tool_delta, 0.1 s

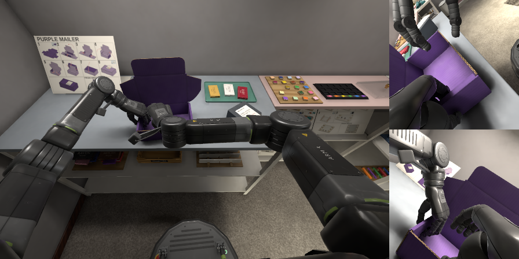R -157 436 396, -28 89 37, -34 -45 82, 50, tips 15 15 125, 21 79 125, 4 79 125, -13 79 122, -27 82 109. L -250 528 456, -5 100 0, -100 -5 -6, 4, tips 15 -40 122, 20 -59 125, 4 -59 124, -12 -58 121, -27 -57 109. Base. Head -5 47. Camera 1340, 1 78 63, 100 -1 0

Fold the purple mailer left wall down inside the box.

R500503508493499505501t500500500i500500500m500500500r500499500l500500500 L487484499500499500496t503480491i500517493m500505498r500501499l500500500 B500500500
